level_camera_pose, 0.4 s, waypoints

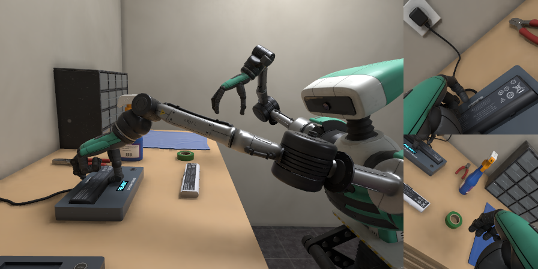R 104 98 847, 0 100 0, -100 0 -5, 74, tips 15 2 125, 21 91 125, 4 92 125, -12 92 122, -27 94 108. L -240 244 530, -12 99 -1, 99 12 4, 33, tips 15 -14 111, 16 -79 112, 6 -44 65, -10 -42 57, -22 -41 52. Camera 278, 1 22 98, 100 -5 0
R526525462500600500400500495074t500500500i500500500m500500500r500500500l500500500 L440561382488599499599512504033t500500500i500500500m500500500r500500500l500500500

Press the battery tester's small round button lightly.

R526525462499600500400499495074m500499500 L449552389498600500600502504051t500512514i499488514m500500509r500501507l500501505
